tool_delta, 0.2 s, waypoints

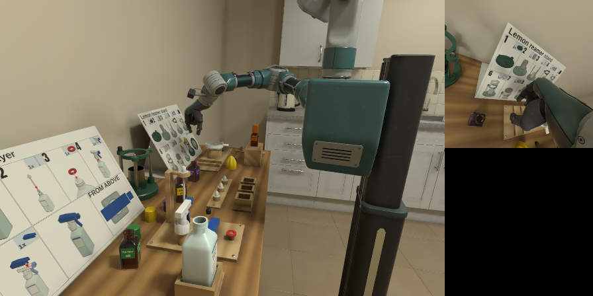R -110 219 1029, 3 100 8, -76 -3 64, 16, tips 15 25 124, 15 69 126, 7 43 74, -10 40 66, -21 39 59. Base. Camera 420, 1 27 96, 100 -3 0

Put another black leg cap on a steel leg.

R443492515501501511501t500500500i500500500m500500500r500500499l500500500 B500500500
